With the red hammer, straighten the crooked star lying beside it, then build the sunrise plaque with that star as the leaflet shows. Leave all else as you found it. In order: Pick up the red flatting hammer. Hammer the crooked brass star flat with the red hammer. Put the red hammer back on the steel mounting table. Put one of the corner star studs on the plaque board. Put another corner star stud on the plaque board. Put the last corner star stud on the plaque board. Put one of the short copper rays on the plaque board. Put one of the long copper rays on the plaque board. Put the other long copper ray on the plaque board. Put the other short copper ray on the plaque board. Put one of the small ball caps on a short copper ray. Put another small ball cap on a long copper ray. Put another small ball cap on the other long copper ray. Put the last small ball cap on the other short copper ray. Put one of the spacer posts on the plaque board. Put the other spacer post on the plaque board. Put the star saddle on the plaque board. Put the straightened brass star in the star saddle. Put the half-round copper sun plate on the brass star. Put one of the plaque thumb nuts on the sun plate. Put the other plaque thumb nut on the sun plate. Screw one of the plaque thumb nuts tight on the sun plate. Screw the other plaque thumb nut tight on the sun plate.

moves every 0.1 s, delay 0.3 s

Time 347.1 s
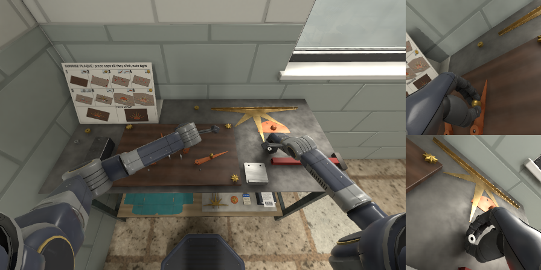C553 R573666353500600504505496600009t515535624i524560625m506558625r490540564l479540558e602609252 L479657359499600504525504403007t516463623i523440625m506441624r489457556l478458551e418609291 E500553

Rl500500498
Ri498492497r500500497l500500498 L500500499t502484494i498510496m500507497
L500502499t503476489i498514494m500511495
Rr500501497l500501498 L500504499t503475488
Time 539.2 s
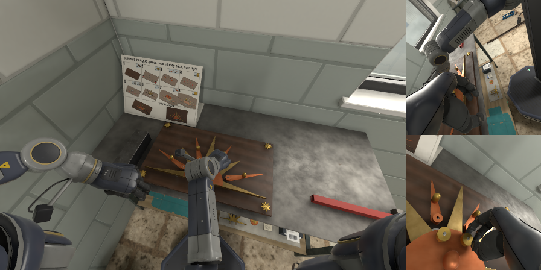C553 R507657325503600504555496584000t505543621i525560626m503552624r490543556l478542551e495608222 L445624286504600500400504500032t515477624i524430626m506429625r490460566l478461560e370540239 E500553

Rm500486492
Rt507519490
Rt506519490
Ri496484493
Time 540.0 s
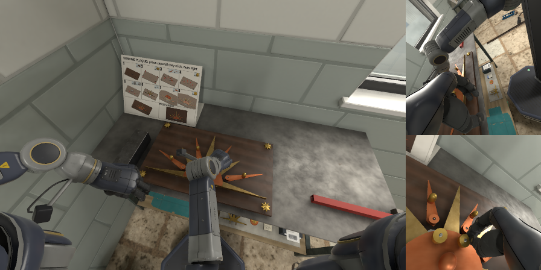C553 R508657325504600504555495583000t514551620i521554625m509556626r490543556l478542551e495608222 L444624286504600500400504500032t515477624i524430626m506429625r490460566l478461560e370540239 E500553

Rt501473505i503519501m500513499r500498508l501498505
Rt501470506i502517501m500514501l501498506
Rt504470505i501508500
Rt506470504i500501500r500500502l500499503
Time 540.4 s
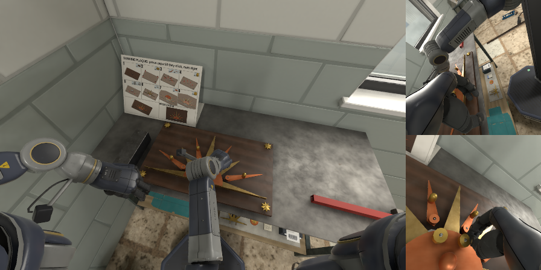C553 R509657325504600504555495583003t512545619i523563625m507563625r490541561l479541555e494608222 L444624286504600500400504500032t515477624i524430626m506429625r490460566l478461560e370540239 E500553

Rt504485501m499501500r500500502
Rt500499500
Rt499505500
R500497499500500501500t499508500
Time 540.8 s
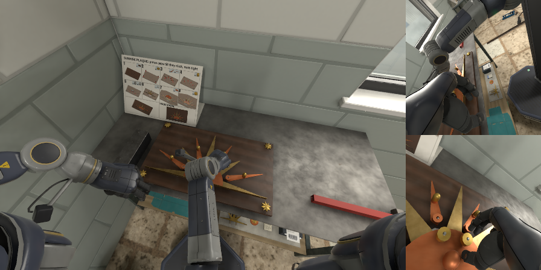C553 R507657325503600504555495584043t517514624i524571625m507572626r490540565l479539559e495608222 L445624286504600500400504500032t515477624i524430626m506429625r490460566l478461560e371540239 E500553

R495490500t499507500
R492481501499500501500
R496473500497500502500
R504468499497500502500e494495508
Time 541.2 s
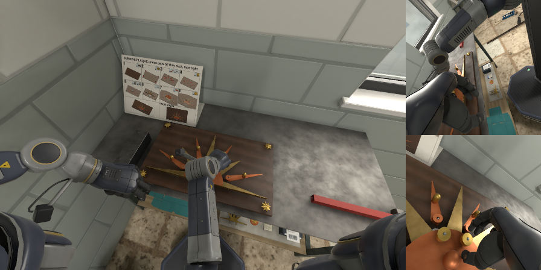C553 R506655325502600503555496584036t516520625i524571626m506572626r490540566l478539559e494607222 L445624286504600500400504500032t515477624i524430626m506429625r490460566l478461560e370540239 E500553

R512469498e500502506
R522472496
R533473494e501503506
R543474493e507512511
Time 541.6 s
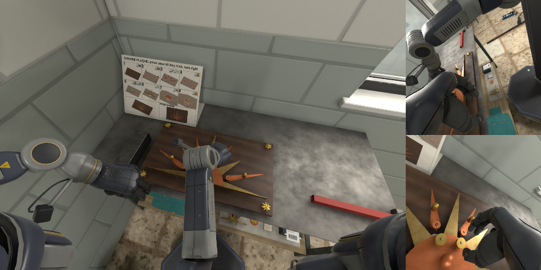C553 R507643325500600500555500584034t515522625i524571626m506572626r490540566l478539559e491605225 L445624286504600500400504500032t515477624i524430626m506429625r490460566l478461560e371540239 E500553

R550477492e505511516
R554479491e500505520
R556481491e499502527
R554484491e500503533
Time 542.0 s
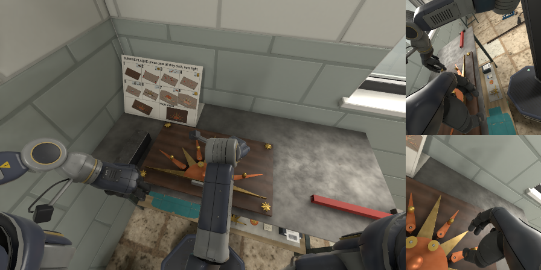C553 R524632323500600500555500584034t515522625i524571626m506572626r490540566l478539559e492607230 L445624286504600500400504500032t515477624i524430626m506429625r490460566l478461560e371540239 E500553

R548487492e502503535
R539489493
R528493495
R517497496
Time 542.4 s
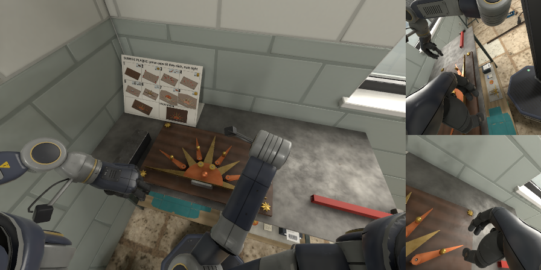C553 R547624319500600500555500584034t515522625i524571626m506572626r490540566l478539559e492609243 L445624286504600500400504500032t515477624i524430626m506429625r490460566l478461560e370540239 E500553

R508498498
R503499498500500500500
hold
hold
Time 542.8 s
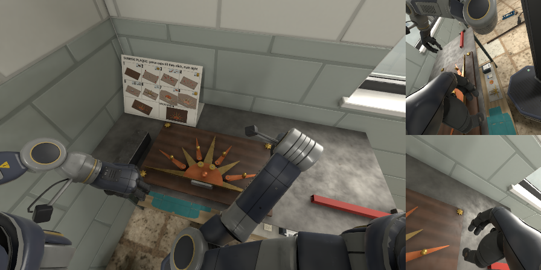C553 R555622318500600500555500584034t515522625i524571626m506572626r490540566l478539559e493609250 L445624286504600500400504500032t515477624i524430626m506429625r490460566l478461560e370540239 E500553

hold
hold
hold
hold
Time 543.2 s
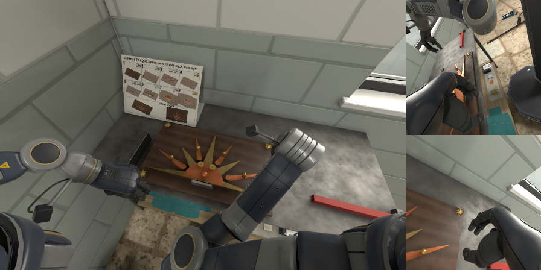C553 R555622318500600500554500584034t515522625i524571626m506572626r490540566l478539559e493609250 L445624286504600500400504500032t515477624i524430626m506429625r490460566l478461560e370540239 E500553

hold
hold
hold
hold
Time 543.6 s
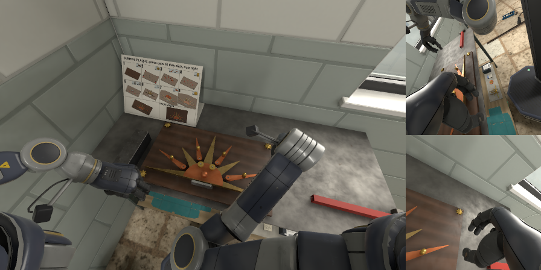C553 R555622318500600500554500584034t515522625i524571626m506572626r490540566l478539559e493609250 L445624286504600500400504500032t515477624i524430626m506429625r490460566l478461560e370540239 E500553

done
